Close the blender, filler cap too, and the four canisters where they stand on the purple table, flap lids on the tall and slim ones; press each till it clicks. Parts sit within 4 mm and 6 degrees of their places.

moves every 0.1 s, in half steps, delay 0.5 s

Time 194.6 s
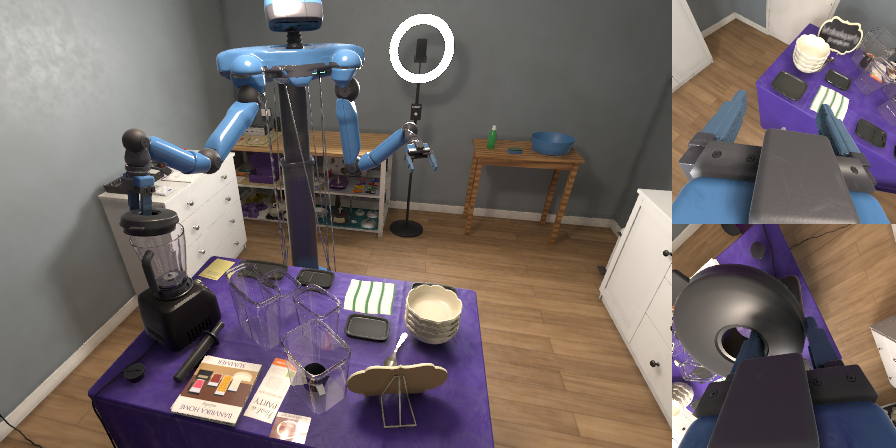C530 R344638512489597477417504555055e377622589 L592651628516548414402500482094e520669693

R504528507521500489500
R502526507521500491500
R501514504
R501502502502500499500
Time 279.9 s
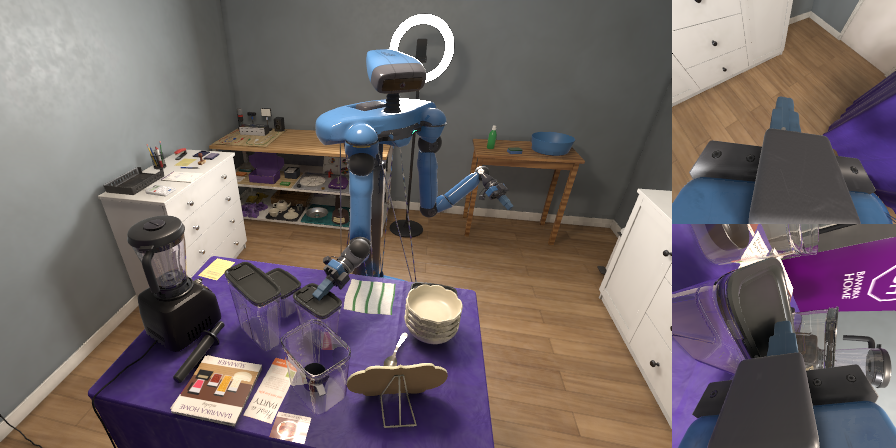C530 R480707492435538434473408473000e522728597 L710716659543548423413500451000e620734696

hold
hold
R501500498
hold
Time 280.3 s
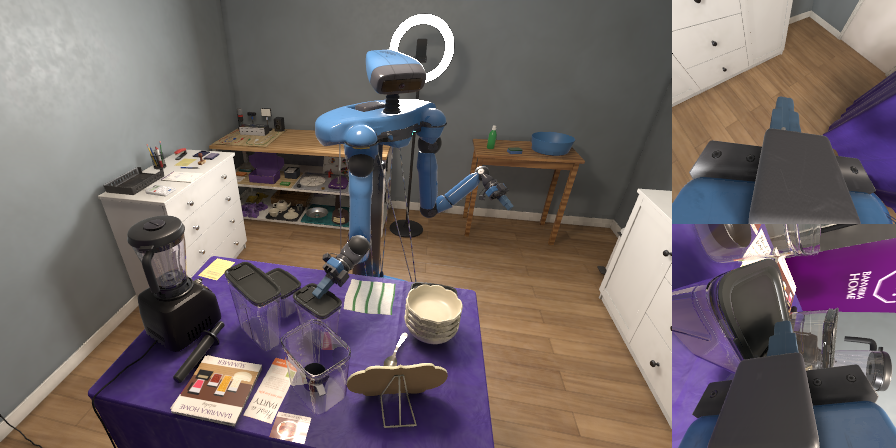C530 R479703492436542436471409470000e522726593 L710716658543548423413500451000e621734696

hold
R500498500
hold
hold
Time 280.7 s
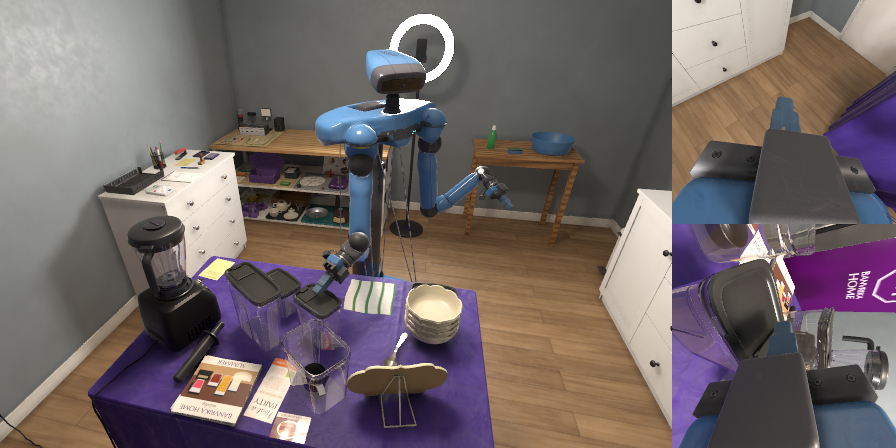C530 R480703492436542436470409470000e522726593 L710716658543548423413500451000e620734696

hold
R521482514500498500500
R546468529498494501510
R568482541498490501506
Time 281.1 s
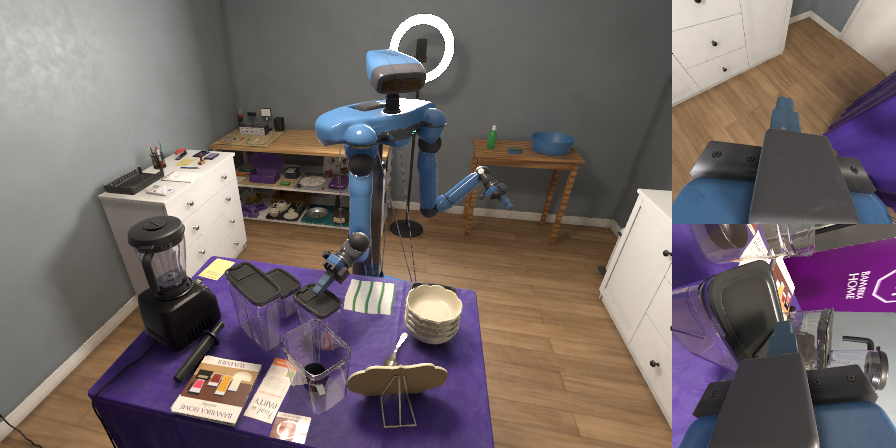C530 R480702492436542436470409470000e522726593 L710716658543548423413500451000e620734696

R582504549498488501507
R589514553498488501500
R589516553498488501500
R589516553498490501500
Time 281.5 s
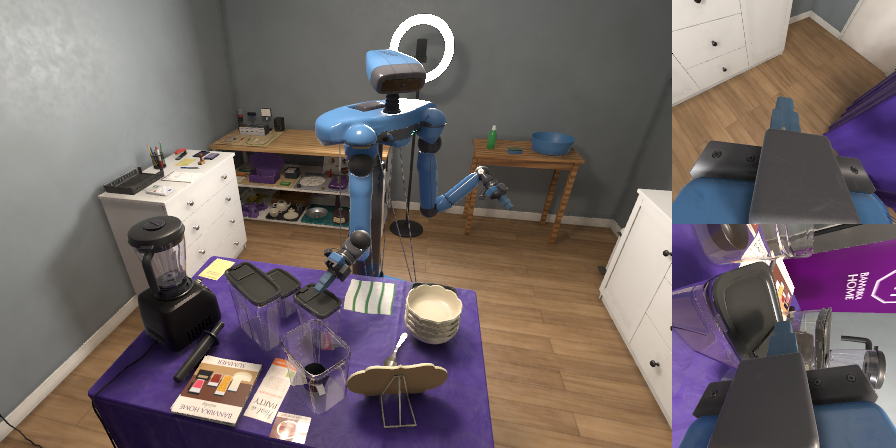C530 R486699496438541434472409470000e523726594 L710716658543548423413500451000e620734696

R589516553498490501504
R589516553498488499500
R589518553498488499503
R589522553498488501500
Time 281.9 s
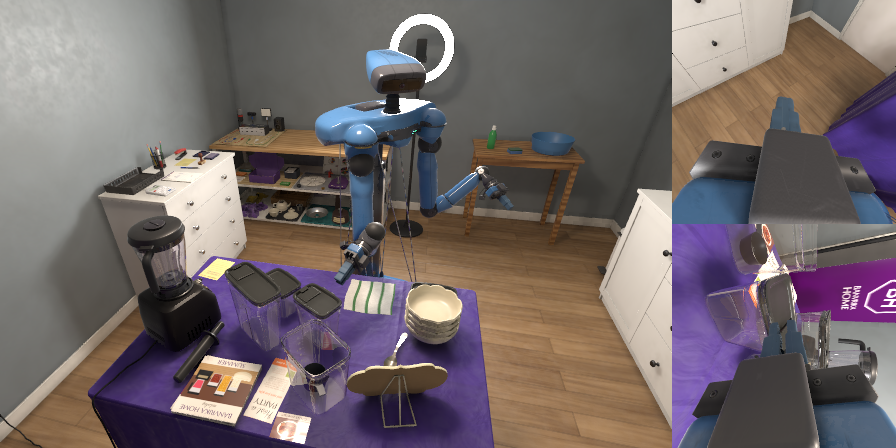C530 R504701506443540428475408469004e528731607 L710716658543548423413500451000e620734696

R590526551499488502500
R588528551499488502500
R588532551498488501503
R586538550498488499500
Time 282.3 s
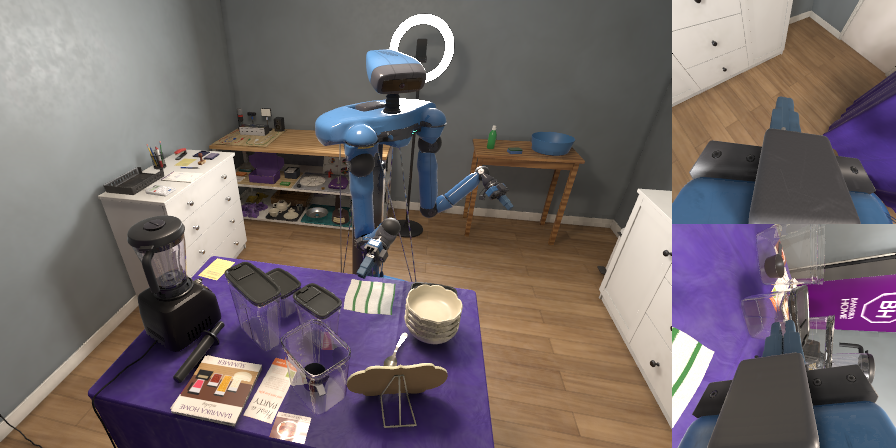C530 R526705520450538422479407469008e529734620 L710716658543548423413500451000e620734696

R584542549498488499500
R584546549498488501500
R582550549498490501503
R583550547500490500500
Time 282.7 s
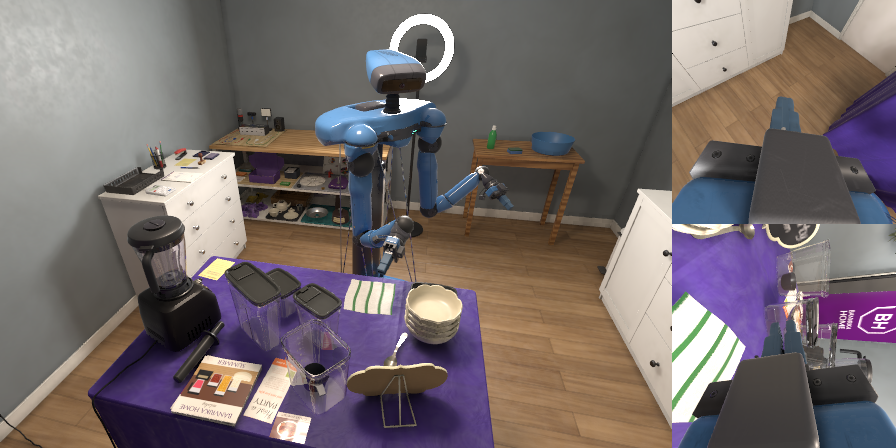C530 R543711530455536418483407468011e527734629 L710716658543548423413500451000e620734696

R583550547500488500500
R583550547498488501500
R582550549498488501503
R584550549500490500500
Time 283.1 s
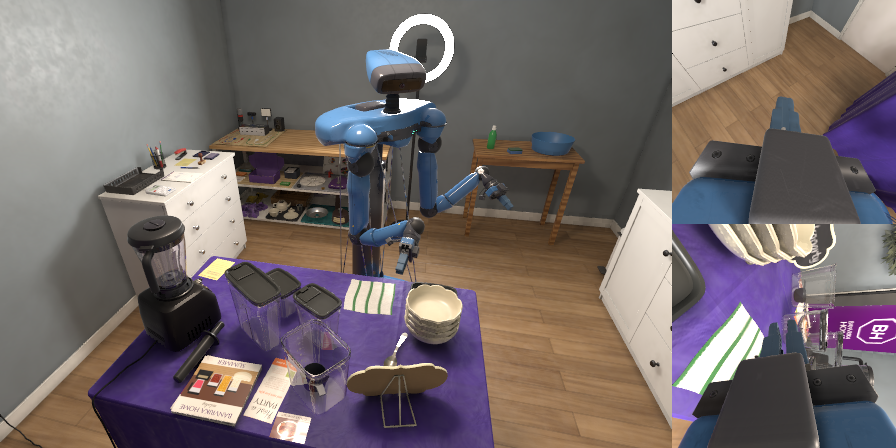C530 R561720541462534414486406469014e523734632 L710716658543548423413500451000e620734696

R585550548500490500500
R583550547498488501500
R577546545498488501500
R548528529
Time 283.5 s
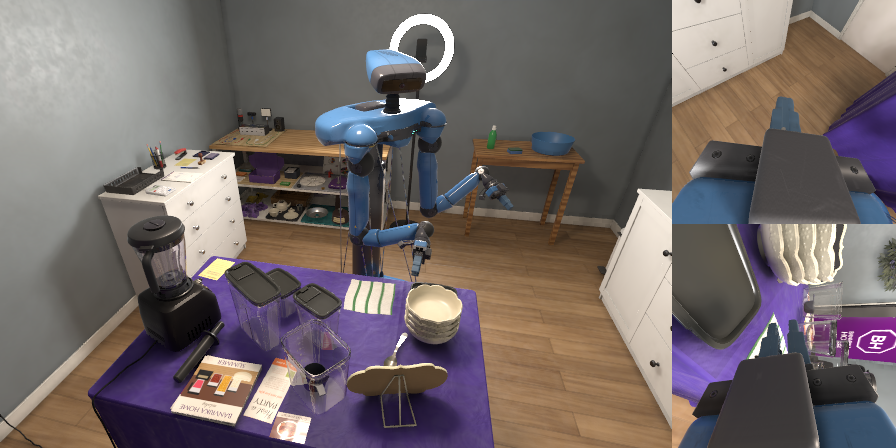C530 R579731552469532411490405469017e525734631 L710716658543548423413500451000e620734696

hold
hold
hold
hold
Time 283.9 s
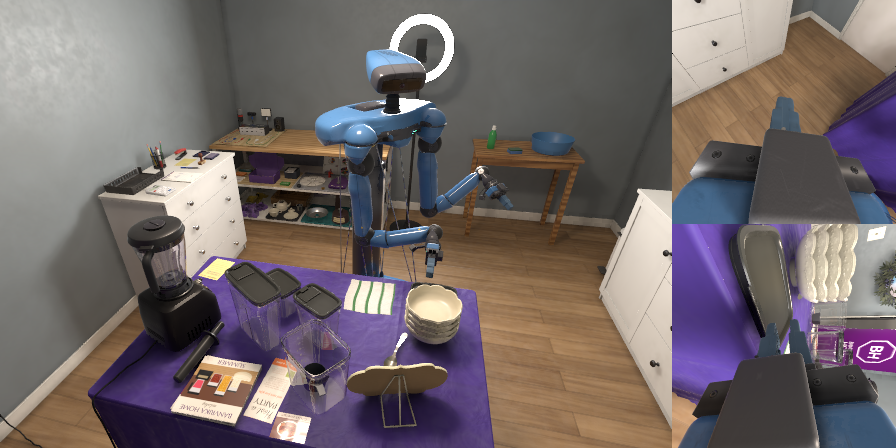C530 R596741563476530408493405470017e532734630 L710716658543548423413500451000e620734696

R498516485
R494530469
R492526467
R491514471
